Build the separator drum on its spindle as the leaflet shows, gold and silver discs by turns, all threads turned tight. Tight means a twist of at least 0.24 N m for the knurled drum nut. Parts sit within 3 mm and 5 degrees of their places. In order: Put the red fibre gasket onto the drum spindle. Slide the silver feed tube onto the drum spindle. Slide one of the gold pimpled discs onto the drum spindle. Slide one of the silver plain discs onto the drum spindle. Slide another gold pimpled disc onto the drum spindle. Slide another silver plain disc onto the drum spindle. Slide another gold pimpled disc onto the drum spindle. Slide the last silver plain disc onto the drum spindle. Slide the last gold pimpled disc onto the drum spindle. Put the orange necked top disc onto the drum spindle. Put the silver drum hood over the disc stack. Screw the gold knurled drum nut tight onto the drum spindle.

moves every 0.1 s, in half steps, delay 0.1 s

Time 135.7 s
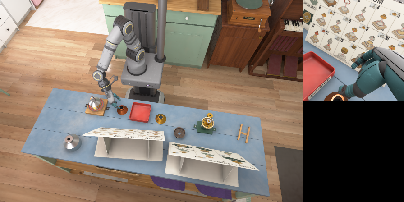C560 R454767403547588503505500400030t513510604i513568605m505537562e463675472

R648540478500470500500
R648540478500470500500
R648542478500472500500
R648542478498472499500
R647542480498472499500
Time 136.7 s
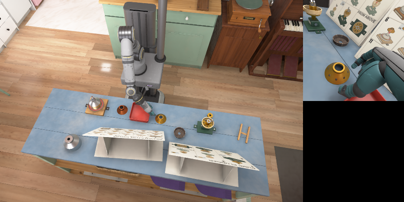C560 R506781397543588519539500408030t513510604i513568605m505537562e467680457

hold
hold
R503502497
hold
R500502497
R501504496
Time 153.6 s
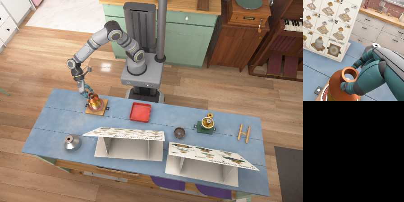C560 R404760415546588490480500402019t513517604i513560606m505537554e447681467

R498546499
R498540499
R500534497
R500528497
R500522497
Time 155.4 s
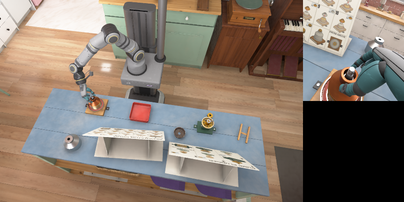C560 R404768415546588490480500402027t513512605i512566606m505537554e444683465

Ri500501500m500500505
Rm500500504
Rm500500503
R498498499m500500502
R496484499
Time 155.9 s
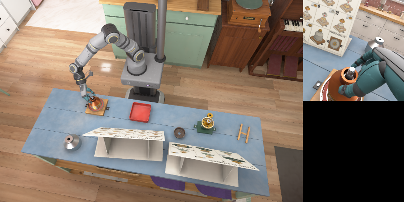C560 R404768415546588490480500402029t513511605i512568606m505536562e444683465

R490464500t500497500i500503500
R481444498500502500500t500492500i500507500
R475434490502504501500
R467446468500514500500i500504499
R462466441500526500500
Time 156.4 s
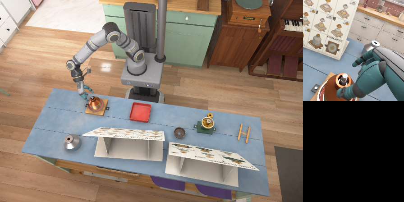C560 R400759415546588490478500402040t512503605i512575606m505536562e446682467

R459490411500538500500
R459508388500546500500
R458516374500550500500
R459522369500552500500
R459524366499552502500
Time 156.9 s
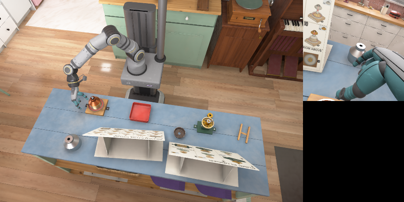C560 R393759396542588479453501412041t513503605i512575605m505536562e445685461

R457524365499554502500
R458524364500554503500
R458524364500554503500
R460524365499554502500
R462522372497550503500
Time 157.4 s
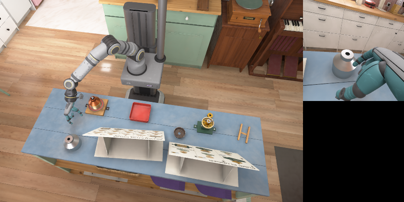C560 R385763371533588467427501432041t513503605i512575605m505536562e444693448

R467520391497544503500
R475516413497534503500
R482510442499522502500
hold
hold
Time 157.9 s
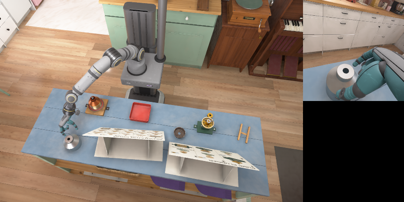C560 R381765356525588460414500448041t513503605i512575605m505536562e446702438

hold
R498504496
hold
R498504496
R492512488
R484522479
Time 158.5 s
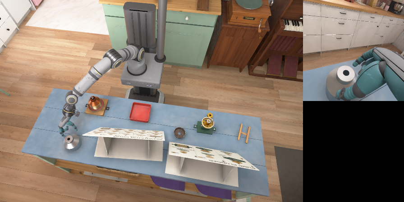C560 R380765355524588460414500449041t513503605i512575605m505536562e446703437

R477534468
R470540463
R475542467
R482540475
R490538484
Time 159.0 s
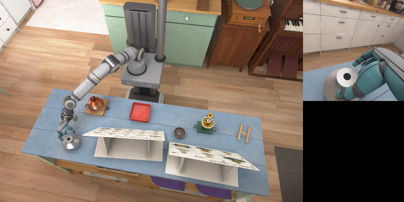C560 R377771351524588460414500449041t513503605i512575605m505536562e443710434

R495534491
R497526495
hold
R497508495
Rt500502500i500496500
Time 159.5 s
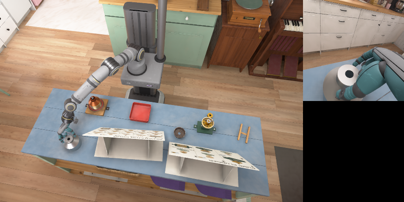C560 R376776350524588460414500449041t513503605i512575605m505536562e441714433

Rt500504500i500494500
Ri500494500
Rt500503500i500494500
Rt500503500i500495500
Rt500503500i500498500
Rt500503500i500501500
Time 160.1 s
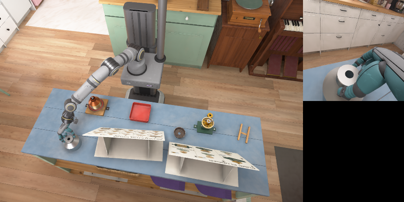C560 R376776350524588460414500449032t513507605i512567605m505536562e441715433

Rt500504500i500501500
Rt500504500
Ri501495500
Rt501511499i502488499m500500498
Rt501518497i502481497m500500497
Rt502520496i502480496
Rt502522496i502478495m500500497
hold
Rm500500497
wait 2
Rm500500498
hold
R498504493
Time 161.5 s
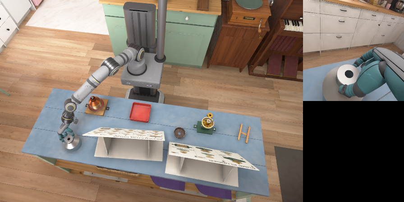C560 R376776350524588460414500449027t513511605i513566605m505536555e441715433

Rm500501498
hold
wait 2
R498490499
R500476503500498500500
R510458523500490500500
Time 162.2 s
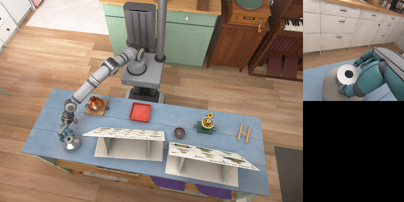C560 R376776350524588460414500449028t513511605i513566605m505537553e441715433

R519444546500482500500
R531434574500470500500
R538426593500464500500e516388579
R545422603500458500500
R549418609500456500500
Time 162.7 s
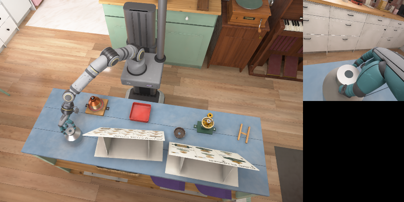C560 R381763363530588464423499436028t513511605i513566605m505537553e443698443

R549418611501454498500
R551418613501454498500
R551418613501454498500
R551420613501454498500
R549420614501454498500
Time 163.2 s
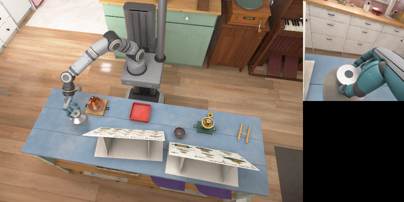C560 R391748384538588473444499417028t513511605i513565605m505537553e447685458

R551422615501454498500
R551432618501454498500
R551450621501454498500
R546480612501460498500
R539512595501466498500
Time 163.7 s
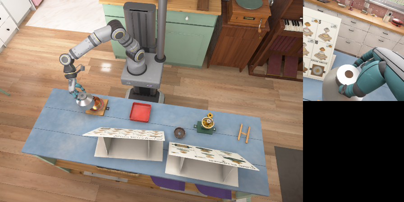C560 R400737406544589485470499405028t513511605i513565605m505537553e453678470

R526544567501476498500
R514566540
R506574518
R502568507
R499548502
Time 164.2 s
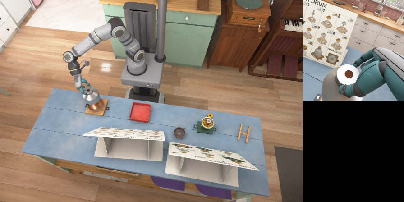C560 R404746415546588490480499402028t513511605i513565605m505537553e452678471

hold
hold
R500506497
hold
hold
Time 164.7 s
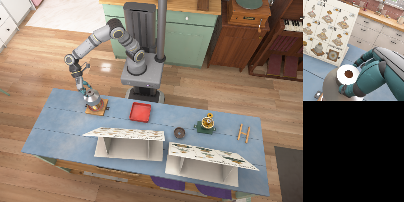C560 R404750415546588490480500402028t513511605i513565605m505537553e451679470

hold
hold
Rt503522496
R500500500
hold
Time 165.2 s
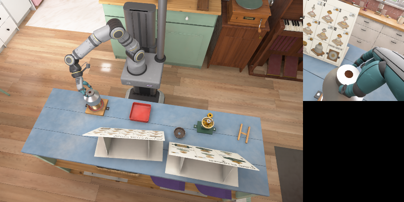C560 R404750415546588490480500402028t513511605i513565605m505537553e451679470

hold
hold
hold
R496516499
R494530501
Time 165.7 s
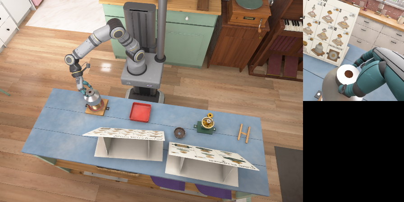C560 R404750415546588490480500402028t513511605i513565605m505537553e451679470

R494548501
R496558499
R497556497
R498550499
R498540499
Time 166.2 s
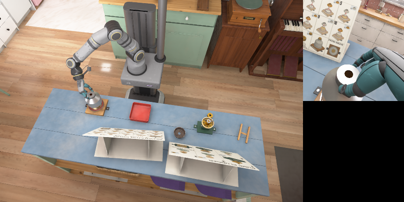C560 R403759415546588490480500402028t513511605i513565605m505537553e448681467

R500534497
R500530497
R500528497
R498526499
R498524499
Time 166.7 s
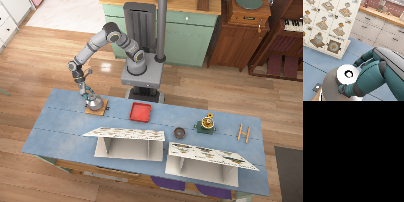C560 R403765416546588490480500402028t513511605i513565605m505537553e445682466

hold
hold
R500506497
hold
hold
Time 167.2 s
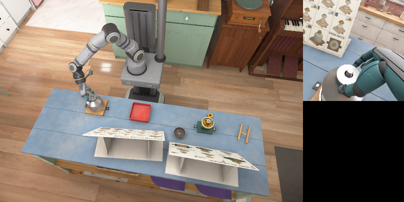C560 R403767416546588490480500402028t513511605i513565605m505537553e445683465

hold
Rt501511499i501489499
Rt499500500i500499500
Rt500499500i500501500
Rt500499500i500501500
Rt500499500i500502500
Rt500498500i500502500
Rt500493500i500507500m500499504
Rt500495500i500506500m500499506
Rm500499507
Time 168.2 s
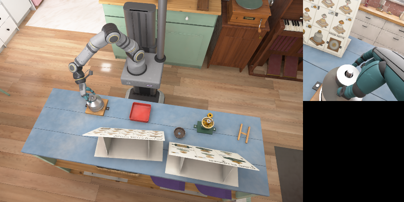C560 R403767415546588490480500402038t513504605i512573605m505536556e445683465

Rm500500505
Rm500500504
hold
R498492499t499501500
R498474499
R508458496500498500500t500504500i500495500
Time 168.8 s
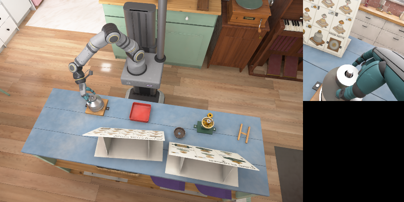C560 R403766415546588490480500402039t513503605i512574605m505536562e445683466

R522454492500496503500
R551460485499490504500t500503500
R587476475498482506500t500500499i501500500
R619488467497476507500t500504500i500495500
R638498462495472509500t500501500i500499500
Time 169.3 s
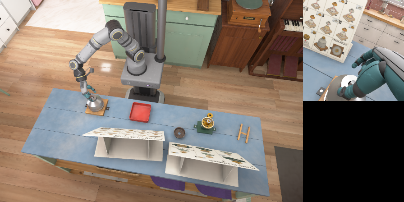C560 R411759414544589492485499401034t513507604i513570605m505536562e453678470

R648502460495470509500t500505500i500496500
R652504461495468509500t500501500i500502500
R652506461495468509500
R653506459494468511500t500499500
R653506459494468511500t500499500
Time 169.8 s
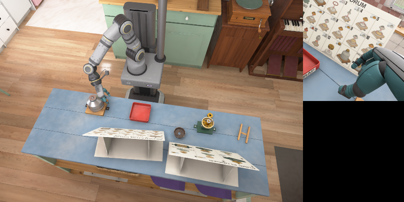C560 R435759408540592497502495400030t513510604i513568605m505536562e462675475

R655506461494468511500
R654506462495468509500
R654508465495468509500
R654510468495468509500
R653514472494470511500
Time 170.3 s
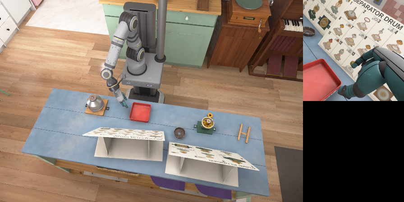C560 R464759401534594501523493403031t513509604i513569605m505536562e469673479

R654520481494470511500
R654526488494470511500
R654530493494468511500
R655534496494468511500
R655534499494468511500
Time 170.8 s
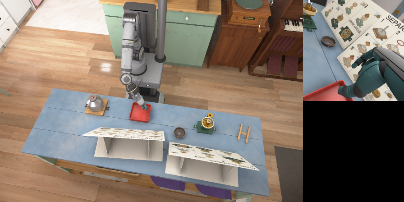C560 R492763397526596504542492410031t513509604i513569605m505536562e472674477

R654534501494468511500
R655536502495468509500
R655536502495470509500
R655536502494470508500
R656534500492470509500
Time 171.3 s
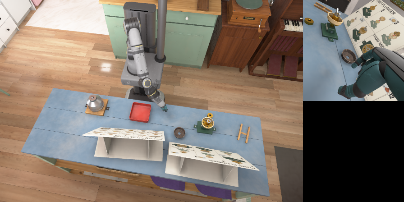C560 R521769398518598505560493420031t513509604i513569605m505536562e474675468

R655534502492468509500
R656532500494468511500
R656532500495468509500
R656534497495470509500
R655534499492470509500
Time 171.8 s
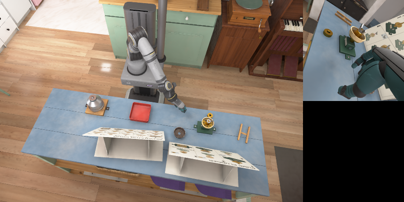C560 R552776399510599505577495436031t513509604i513569605m505536562e488683454

R655536499492470509500
R654536501492470509500
R651536501492470509500
R635532501492472509500
R610526501494478508500
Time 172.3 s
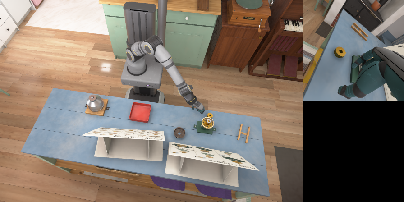C560 R581783399503600503588499452031t513509604i513569605m505536562e509696451

R575520499495484506500
R542512498
hold
hold
hold
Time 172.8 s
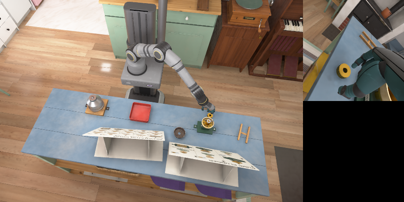C560 R593785399499600500592501460031t513509604i513569605m505536562e516703451

hold
R513514490501500498500
R527528483
R536540480
R535546482
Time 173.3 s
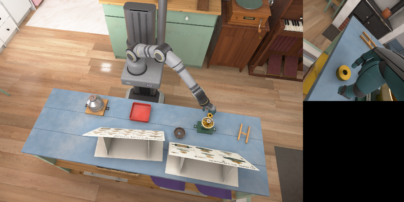C560 R596788398500600501592501460031t513509604i513569605m505536562e518707450

R524546486
R513544490
R505532494
hold
hold
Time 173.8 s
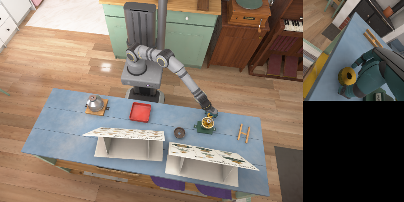C560 R599795396500600501592500460031t513509604i513569605m505536562e521714448

Rt500503500i500497500
Rt500505500i500495500
Rt500505500i500495500
Rt500505500i500495500
Rt500504500i500495500
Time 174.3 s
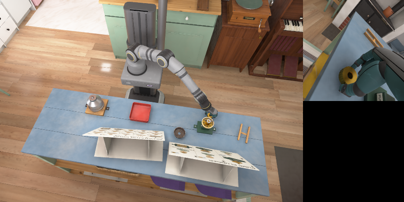C560 R599795396500600501592500460023t513514604i513564605m505536562e521714448

Rt500504500i500494500
Rt500499500i500494500
Rt500503499i500496499
Rt501509498i501492498m500500498
Rt501515497i502488497m500500497
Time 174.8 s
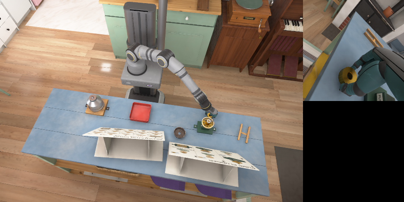C560 R599795396500600501592500460020t513516604i513560605m506536562e521714448

R498502499
Rt501514498i502487497m500500497
Rm500500497
hold
Rm500500497
hold
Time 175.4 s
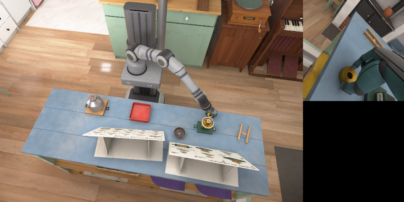C560 R599795397500600501592500460019t513517604i514560605m506536556e520714448

hold
R496488499m500501498
R490472502
R467452512e479434526
R440436524e458404536
R410426535498502499500
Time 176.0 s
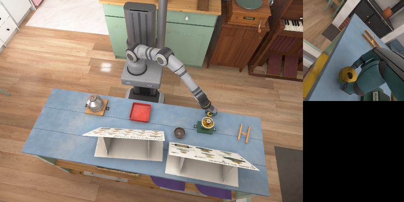C560 R596790398500600500592500460019t513517605i514560605m506537554e518707450

R386422542
R369430541500502500500
R356440535502502501500
R346456525502502501500
R340466517
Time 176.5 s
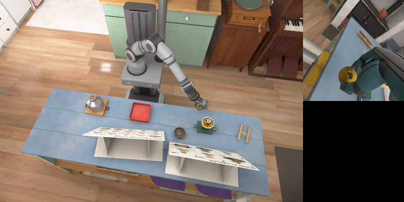C560 R574777405501600500591499458019t513517605i514560605m506537554e500687455

R335474514502502501500
R335478511
R335478511502502501500
R335480511
R336480509502502501500
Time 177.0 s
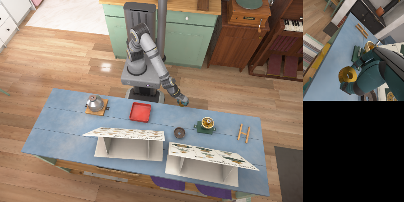C560 R547772407501600500590499457019t513517605i514560605m506537554e485679461

R336480509
R336480509502502501500
R336480509
R336478509502502501500
R337478508
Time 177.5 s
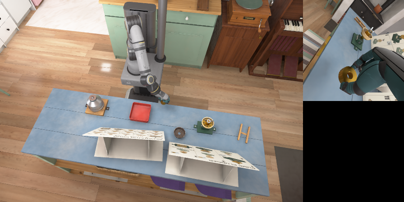C560 R514768409501600500590499456019t513517605i514560605m506537554e475674476

R337478508502502501500
R337478508500502500500
R336478509
R336478509502502501500
R334478508502502501500
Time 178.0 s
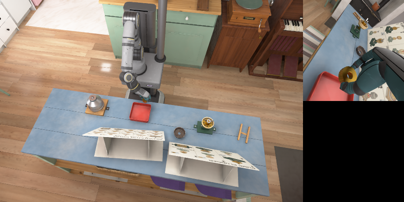C560 R484763411501600499589499455019t513517605i514560605m506537554e471673481

R334478508502504501500
R334480508t502514497i501487497m500501499
R333480509
R333480509502502501500
R333478509502502501500
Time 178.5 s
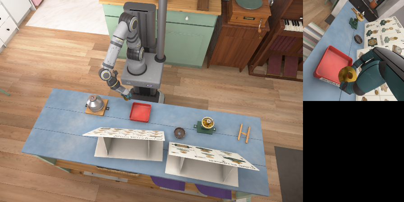C560 R454759412501600499588499453019t514517605i513560605m506538553e467674475

R334478508
R334478508502502501500e457522442
R336480509
R338482510502504501500
R346488509
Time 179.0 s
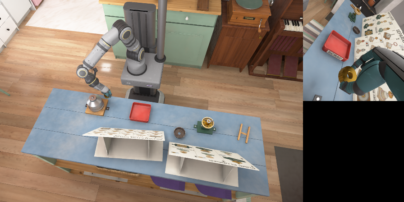C560 R424755414501600500588499452019t514517605i513560605m506538553e458679463

R360498508
R394518504
R432532502
R464532500
hold
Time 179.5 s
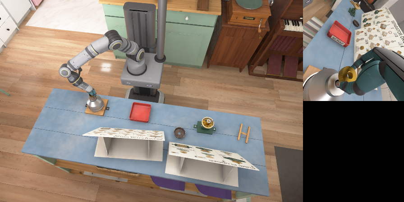C560 R405757415501600500587499451019t514517605i513560605m506538553e447687455

hold
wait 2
Rt500514497
hold
R498506496
R498510496
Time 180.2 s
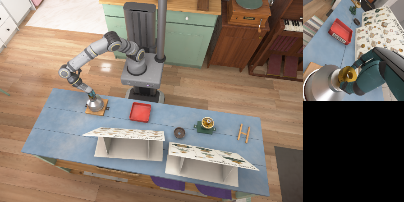C560 R404758415500600500587500451019t514517605i513560605m506538553e446687455

R498514496
R498516496
R498518499
R498516499
R498512499
